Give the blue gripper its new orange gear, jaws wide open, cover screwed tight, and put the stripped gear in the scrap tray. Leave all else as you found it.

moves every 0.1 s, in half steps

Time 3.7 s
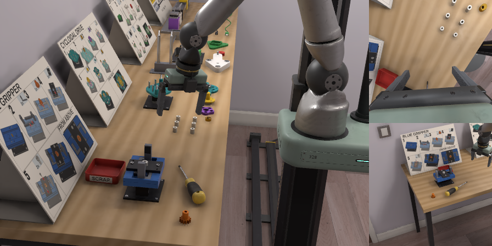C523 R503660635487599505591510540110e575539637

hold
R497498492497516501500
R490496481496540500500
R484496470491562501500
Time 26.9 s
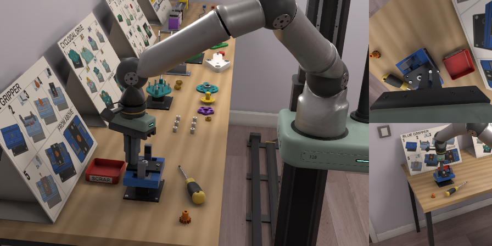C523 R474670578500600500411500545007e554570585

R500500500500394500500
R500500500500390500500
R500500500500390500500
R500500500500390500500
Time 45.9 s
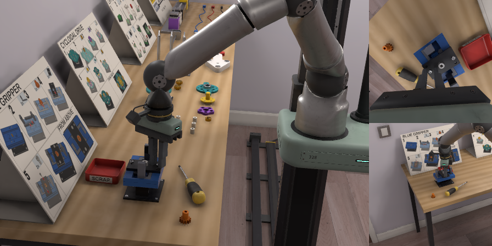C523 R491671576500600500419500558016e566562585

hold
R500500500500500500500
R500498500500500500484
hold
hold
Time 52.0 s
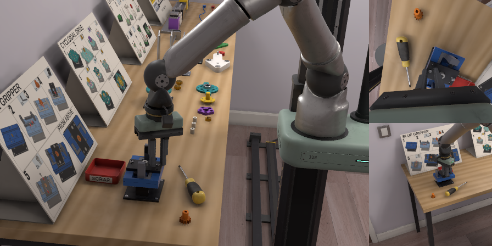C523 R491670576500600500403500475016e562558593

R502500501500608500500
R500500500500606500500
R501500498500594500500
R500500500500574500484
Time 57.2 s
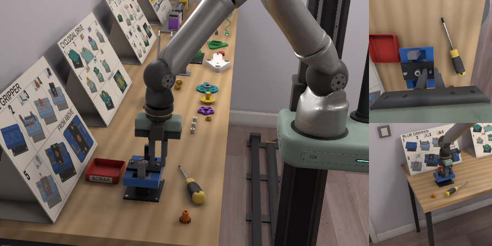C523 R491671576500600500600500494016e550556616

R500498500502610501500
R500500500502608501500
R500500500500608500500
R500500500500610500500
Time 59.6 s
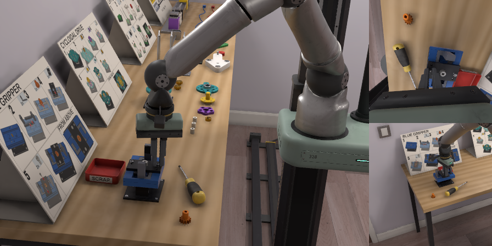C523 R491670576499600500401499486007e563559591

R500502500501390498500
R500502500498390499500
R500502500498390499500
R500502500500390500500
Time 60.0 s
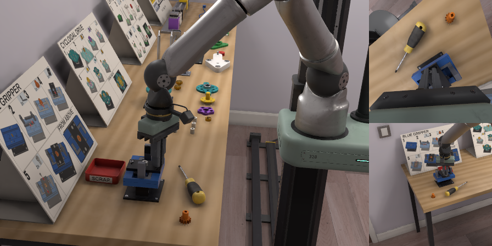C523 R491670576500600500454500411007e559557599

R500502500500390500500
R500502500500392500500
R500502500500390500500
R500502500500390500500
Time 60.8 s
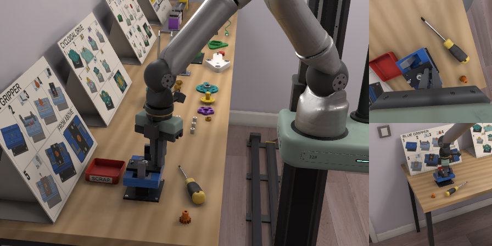C523 R491670576500600500593500463007e552555612

R500502500500390500500
R500500500500390500500
R500500500500392500500
R500500500498392499500
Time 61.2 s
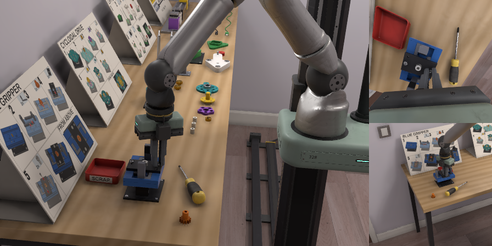C523 R491670576500600500590500544007e548556618

R500500500498390499500
R500500500500390500500
R500500500500392500500
R500500500500392500500
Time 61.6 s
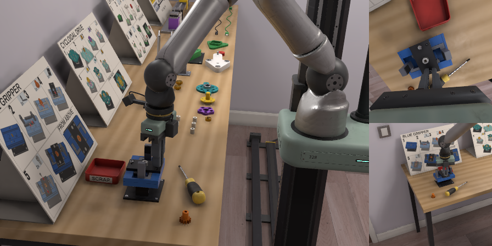C523 R491670576500600500528500596007e544557625

R500500500500398500500
R500500500500438500500
R500500500500478500500
hold
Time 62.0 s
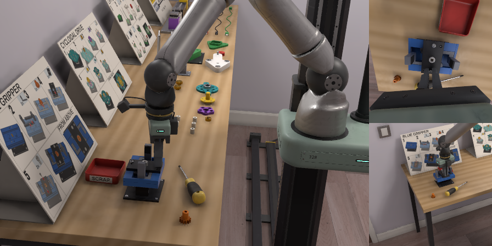C523 R491670576500600500489500599007e542559629

hold
R500500500500516500510e497502501
R500500500500538500509
R500502500500568500500
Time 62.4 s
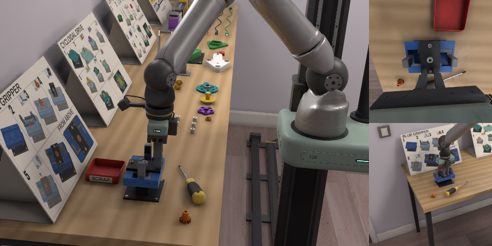C523 R491670576500600500509500600016e542558628

R500500500500596500500
R500500500500608500500
R500500500500608500500
R500500500500608500500
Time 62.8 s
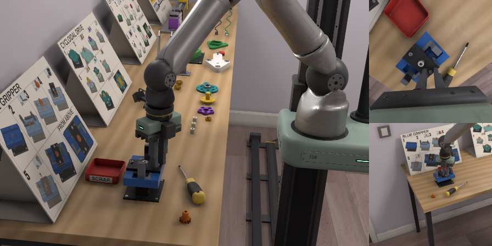C523 R491670576500600500578500562016e546557622

R500500500500610500500
R500500500500610500500
R500500500500608500500
R500500500500608500500
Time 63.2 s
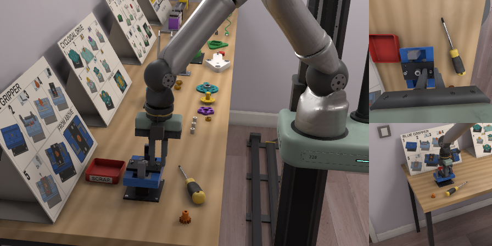C523 R491670576500600500599500484016e550555615

R500500500500610500500
R500500500500610500500
R500500500501610498500
R500500500501608498500
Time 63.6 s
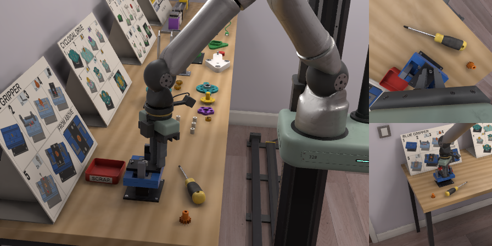C523 R491670576500600500554500416016e554555609

R500500500500608500500
R500500500502610501500
R500500500502610501500
R501500498500608500500e513504477
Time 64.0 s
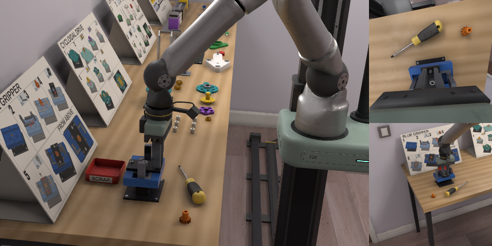C523 R491670576500600500473500404016e557556602

R502500501500608500500
R499502502500610500500
R501502498500610500500
R500500500500608500500
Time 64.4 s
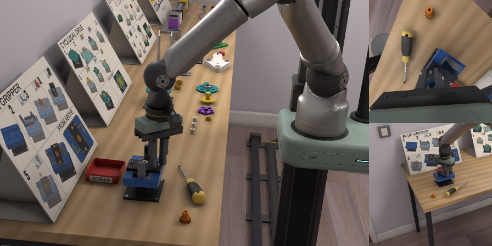C523 R491670576500600500411500455016e561558596

R500500500500608500500
R500500500500610500500
R500500500500608500500
R500500500502592501500
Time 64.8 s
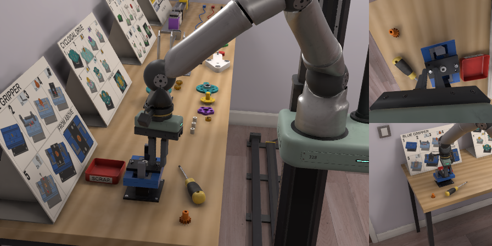C523 R491670576500600500406500534016e564560589

R500500500502572501484
R500500500500542500500
R500500500500508500500
R500500500500456500500
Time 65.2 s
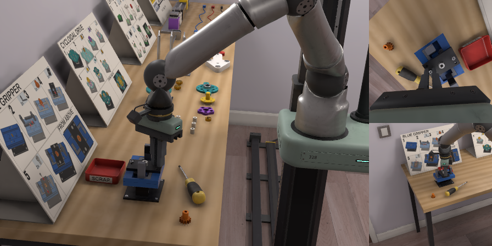C523 R491670576500600500417500556007e566562585

R500500500500412500500
R500500500500394500500
R500500500500390500500
R500500500500392500500
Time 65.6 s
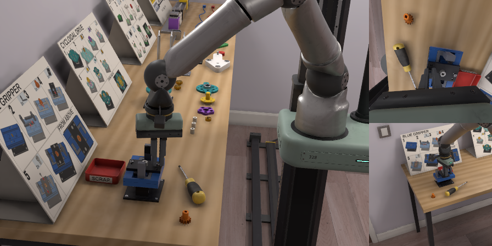C523 R491670576500600500403500475007e563559592

R500500500498390499500
R500500500498390499500
R500500500500392500500
R500500500500392500500
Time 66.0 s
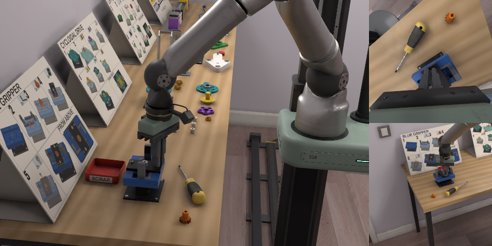C523 R491670576500600500453500412007e559557599

R500500500500390500500
R500500500500390500500
R500500500500390500500e479496537
R500500500500392500500
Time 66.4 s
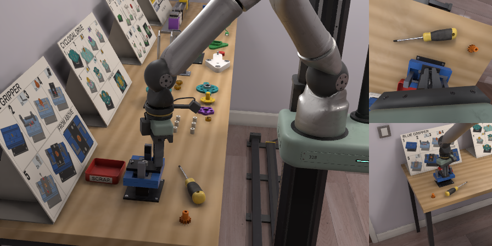C523 R491670576500600500525500403007e555555606

R500500500500392500500
R500500500500390500500
R500500500500390500500
R500500500500392500500
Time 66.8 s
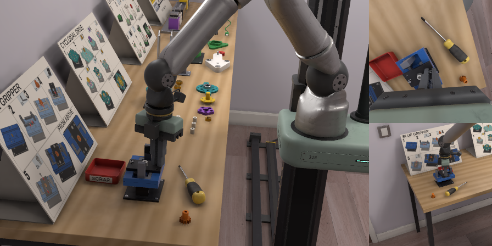C523 R491670576500600500593500463007e552555612

R500500500500392500500
R500500500500390500500
R500500500500390500500
R500500500500390500500
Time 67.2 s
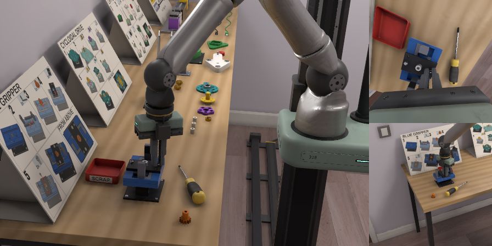C523 R491670576500600500590500544007e548556619

R500500500500392500500
R500500500500392500500
R500500500500390500500
R500500500500390500500
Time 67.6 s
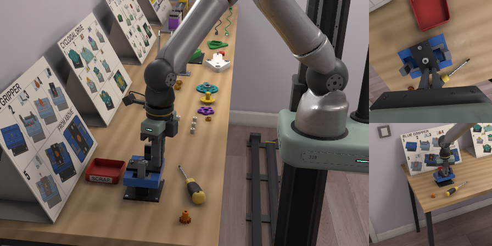C523 R491670576500600500527500596007e545557625

R500500500500398500500
R500500500500438500500
R500500500500480500500
hold
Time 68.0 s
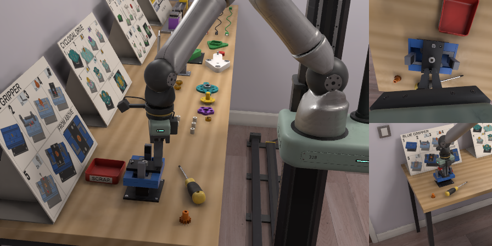C523 R491670576500600500489500599007e542559629

hold
R500500500500516500510e497500501
R500500500500536500509
R500500500500566500500
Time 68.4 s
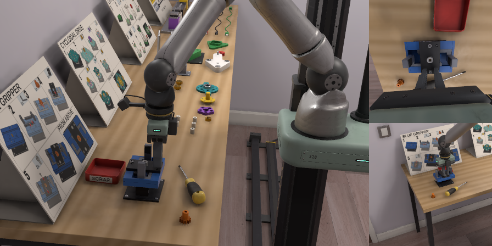C523 R491670576500600500509500600017e542558628

R501500498500594500500
R500500500500608500500
R500500500500610500500
R500500500500610500500
